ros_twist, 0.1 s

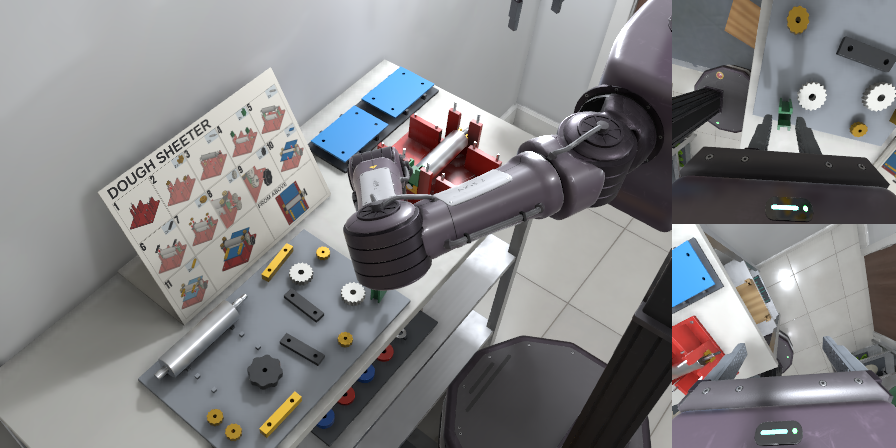R 445 -376 217, 0 0 -100, -33 -94 0, 110. L 339 294 61, 0 0 -100, 98 18 0, 34. Base. Camera -117 969 1206, 41 -48 -77, -77 -64 0

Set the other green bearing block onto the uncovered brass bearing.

right_twist: {linear: {x: 0.000, y: 0.000, z: 0.000}, angular: {x: 0.00, y: 0.00, z: 0.00}}
right_gripper: {position: 0.110}
left_twist: {linear: {x: 0.001, y: 0.003, z: -0.063}, angular: {x: 0.00, y: 0.00, z: 0.00}}
left_gripper: {position: 0.034}
cmd_vel: {linear: {x: 0.000, y: 0.000}, angular: {z: 0.00}}
